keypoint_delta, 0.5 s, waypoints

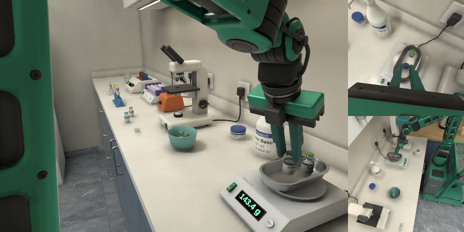R 253 266 484, 31 91 26, 65 0 -76, 24. Camera 412, -1 32 95, 100 4 0

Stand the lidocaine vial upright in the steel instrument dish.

R499512500516500483485499518
